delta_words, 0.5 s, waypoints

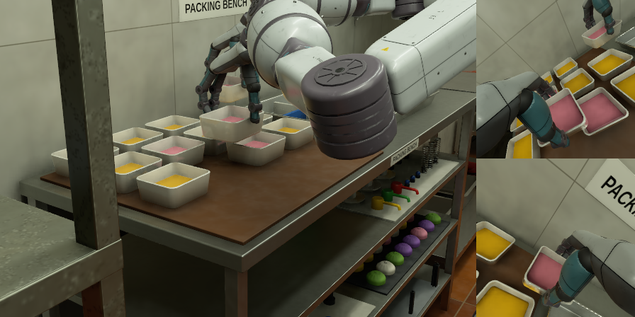R -30 337 1686, 0 100 2, -81 -1 59, 98, tips 22 -1 153, 30 117 154, 5 118 155. L -14 334 1307, 0 100 -1, 82 0 -58, 98, tips 21 1 154, 30 -118 155, 6 -118 154. Base. Camera 479, 0 32 95, 100 0 0

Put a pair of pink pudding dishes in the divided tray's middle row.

R right 168 down 6 away 89 tipaway 0 close 15t502538499i499475501m500488500 L right 86 down 7 away 150 cw 1 close 15t501467500i500520501m500513499 B500500500
